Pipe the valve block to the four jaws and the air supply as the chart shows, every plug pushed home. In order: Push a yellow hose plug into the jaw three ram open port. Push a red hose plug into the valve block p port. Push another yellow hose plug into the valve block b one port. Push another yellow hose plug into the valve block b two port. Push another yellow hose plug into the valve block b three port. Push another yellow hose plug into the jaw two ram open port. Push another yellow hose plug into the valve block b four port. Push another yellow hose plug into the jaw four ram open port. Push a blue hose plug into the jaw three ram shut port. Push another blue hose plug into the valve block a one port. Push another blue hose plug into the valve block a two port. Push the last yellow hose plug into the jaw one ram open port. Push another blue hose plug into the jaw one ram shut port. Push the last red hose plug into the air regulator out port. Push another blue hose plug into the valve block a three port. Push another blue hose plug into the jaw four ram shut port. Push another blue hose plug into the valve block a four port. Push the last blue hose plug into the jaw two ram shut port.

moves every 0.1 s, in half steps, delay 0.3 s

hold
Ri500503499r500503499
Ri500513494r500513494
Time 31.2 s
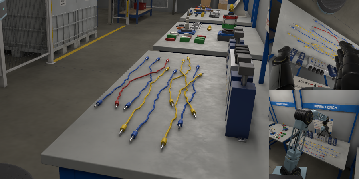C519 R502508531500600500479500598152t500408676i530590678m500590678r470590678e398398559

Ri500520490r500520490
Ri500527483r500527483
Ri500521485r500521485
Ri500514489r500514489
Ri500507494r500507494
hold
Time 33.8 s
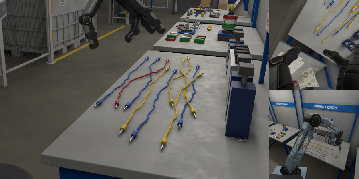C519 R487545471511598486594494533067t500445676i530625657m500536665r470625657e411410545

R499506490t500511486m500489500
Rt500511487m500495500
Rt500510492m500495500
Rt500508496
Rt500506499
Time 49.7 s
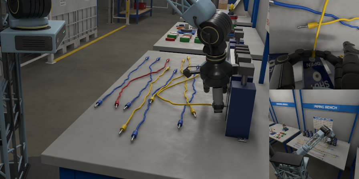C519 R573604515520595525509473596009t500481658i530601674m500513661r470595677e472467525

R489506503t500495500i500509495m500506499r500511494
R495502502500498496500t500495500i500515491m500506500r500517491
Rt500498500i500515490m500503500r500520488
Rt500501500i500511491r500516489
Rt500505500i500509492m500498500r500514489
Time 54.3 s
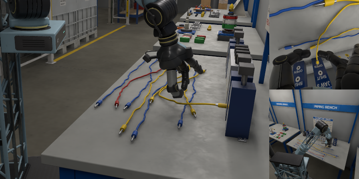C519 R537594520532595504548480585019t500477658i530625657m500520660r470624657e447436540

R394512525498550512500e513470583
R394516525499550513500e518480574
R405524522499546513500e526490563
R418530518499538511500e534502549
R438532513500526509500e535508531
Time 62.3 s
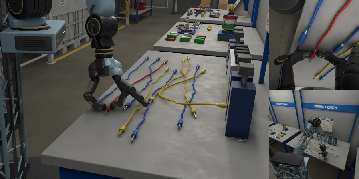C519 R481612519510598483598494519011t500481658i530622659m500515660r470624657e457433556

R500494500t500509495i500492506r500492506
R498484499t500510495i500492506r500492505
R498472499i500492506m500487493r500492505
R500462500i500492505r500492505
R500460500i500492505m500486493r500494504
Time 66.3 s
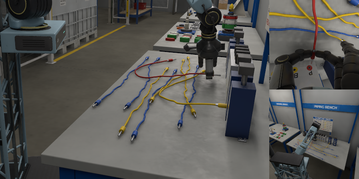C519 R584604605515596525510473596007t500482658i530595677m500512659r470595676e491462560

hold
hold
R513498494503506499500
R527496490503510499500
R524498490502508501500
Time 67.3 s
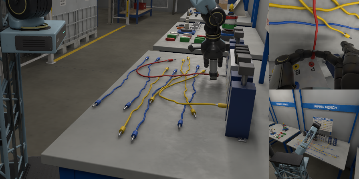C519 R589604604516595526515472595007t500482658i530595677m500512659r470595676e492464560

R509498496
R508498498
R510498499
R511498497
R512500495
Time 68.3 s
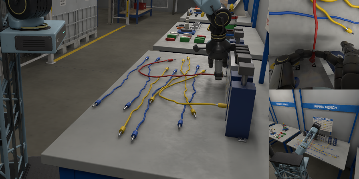C519 R593604602516595526515472595007t500482658i530595677m500512659r470595676e494467560

R504500500499498497500t500503499m500496498
R502502501499494490500t500499500m500501500
R497504501496488482500
R495506502497484477500t500499500m500501500
R492508502497486480500t500499500m500501500
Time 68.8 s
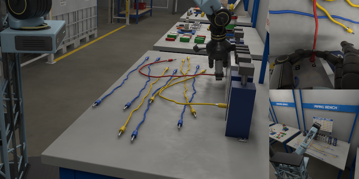C519 R594604602519595525513472595008t500482658i530595677m500513659r470595676e494467559

R495506502498492487500t500497500m500503500
Rt500495500m500504500
Rt500495500m500504500
Rt500497500m500502500
Rt500501500i500514492m500501500r500514493
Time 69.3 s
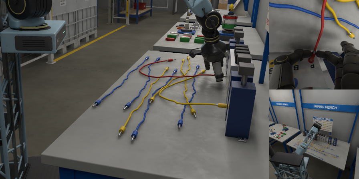C519 R593605603529592526500473596015t500478658i530595677m500516659r470595676e491464557

R500500500i500522487r500517491
Rt500506500i500527482m500498501r500527482
R497502498t500506500m500496501
R497502498500498500500r500511491
Rt500499500m500495500
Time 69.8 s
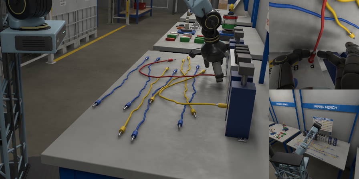C519 R593605603529592526500473596017t500478658i530616664m500518660r470613666e491464557

Rt500501498m500495497
R499500502t500508495i500497502m500485491r500495504
R502500501t500515491i500493506m500478485r500493506
R507498499t500516490i500493506m500476484r500492506
R510498499t500516491i500492506m500476485r500492506
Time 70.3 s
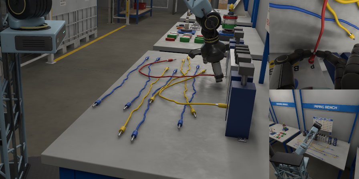C519 R592605602529592526499473596009t500481657i530623658m500513659r470623658e491464557

R514498496i500492506r500492506
R516498495i500492506m500475484r500492505
R519498495i500492505r500492505
R521498496t500515492r500492505
R522498494r500492505
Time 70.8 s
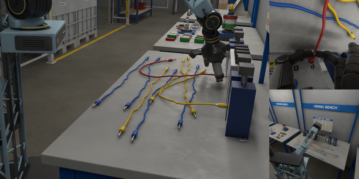C519 R593605602529592526499473596006t500483656i530612667m500513659r470611668e491465557

R519498495i500495503r500492504
R518498496i500493504r500493503
R518498496i500494503r500494503
hold
R515496497i500498501
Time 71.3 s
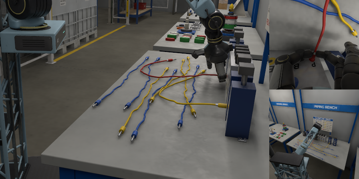C519 R596605602529592526499473596006t500483656i530602673m500513659r470598675e493467556

R511496497i500497501
R510496499
hold
Ri500498500
hold
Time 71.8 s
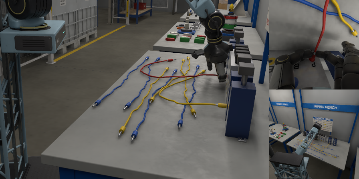C519 R596605602529592526499473596006t500483656i530596676m500513659r470595676e492467556

hold
R504500498t500514493i500503499m500477486r500503498
R499502497t500506497i500512494m500488493r500514492
Rt500498501i500522488m500501500r500524485
R498498499t500495501i500521487m500506501
R489484499t500494502i500516489m500506501r500514490
R478468499500498500500t500494502i500511491m500506501r500509493
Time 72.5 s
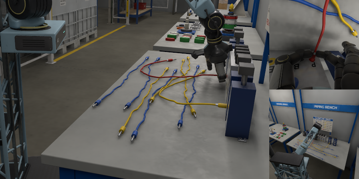C519 R596605602529592526499473596008t500483656i530606670m500515659r470608669e492466556

R466454511499484502500t500498501m500502500r500506495
R460452530498468503500
R465464549495454504500
R474478566494444503500m500499500
R484490576494438503500
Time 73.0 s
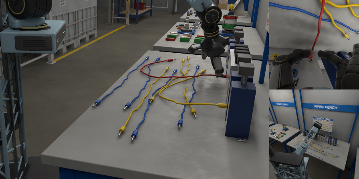C519 R589597604526593528489474596020t500477658i530624657m500521660r470624657e487461554

R490498579494436503500
R493500581492436502500
R497502583492438502500
R497508583493438501500
R498516577492440498500
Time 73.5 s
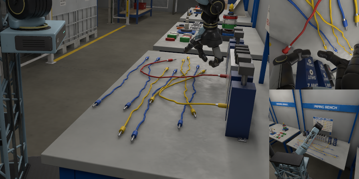C519 R584594623507595531439480577019t500477658i530624657m500520660r470624657e492468555

R498526565492448498500
R496536551494456499500
R498540531497472498500
R499538513498488499500
R500522504500496500500
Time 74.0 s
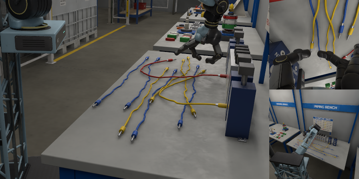C519 R583599641493597524409484538019t500478658i530624657m500520660r470624657e503479566

hold
hold
hold
R505512491498496495500
R509522484497492489500
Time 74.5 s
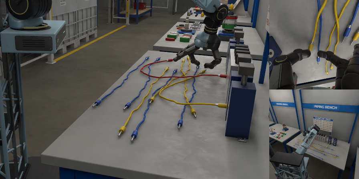C519 R583604643492597523406485532019t500478658i530624657m500520660r470624657e506483567

R505526487498494492500
R502522497
R499520502
R499516502
R498510499
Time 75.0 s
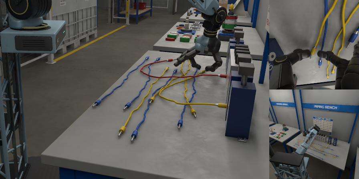C519 R584609641496598521405490528019t500478658i530625657m500520660r470624657e506484567

R500506500
R500504500i500499501
hold
hold
Rt500503500i500499501m500497500
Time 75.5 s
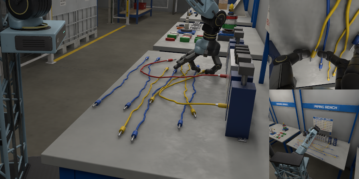C519 R584612641496598521405490529019t500478658i530625656m500520660r470624657e507486567

Rt500505500m500495500
Rm500495500
Rt500504500m500495500
Rt500500499m500498499
Rt500503498i500494505m500493496r500495504
Rt500506495i500493506m500487492r500493506
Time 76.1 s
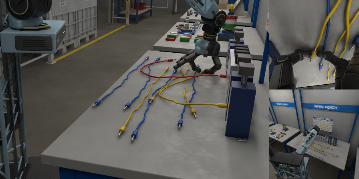C519 R584612641496598521405490529011t500481658i530626656m500516660r470624657e507486567

Rt500508495i500493506m500486492r500492506
R501496498t500509496i500493506m500487494r500492506
R501486498t500509496i500492506r500492506
R500472500i500492506r500492505
R500460500t500509495i500492506r500492505
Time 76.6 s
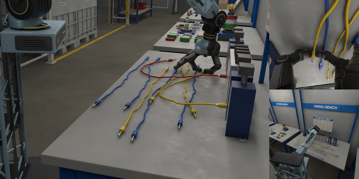C519 R584612641495598521405489529007t500482657i530623658m500513659r470617663e507486567

R500458500t500506497i500492505m500491496r500492505
R500464500t500504498i500492505m500495498r500492505
R499478502i500492505r500492504
Ri500492505r500491504
Ri500492504r500493503
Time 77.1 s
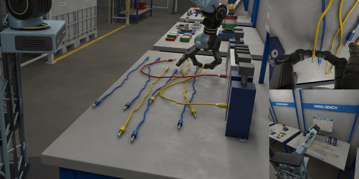C519 R584603641496598521405490529007t500483658i530611667m500513660r470605671e504480567

Ri500492504
Ri500494503
R500490496500504500500
R498476487499514502500i500496502
R492468473500528504500
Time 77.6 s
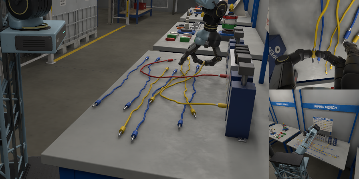C519 R584602641496598521405490529007t500483658i530599673m500513660r470595676e504480567

R490474457501540507500m500494497
R488486445501548507500t500505497m500492495
R484492438501554507500t500506497m500491495
R482496435501558510500t500507496m500489494
R483498433504558509500t500508496m500488493
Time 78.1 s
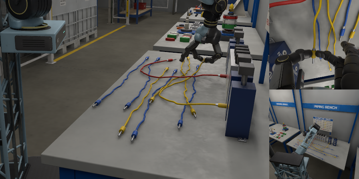C519 R583596634498598522414487550007t500483658i530595676m500513660r470594676e498471564

R484500431504558509500t500509495m500486492
R482498430502558508500
R483500433505558507500t500510495m500485492
R483500433506558506500
R484502431506558506500
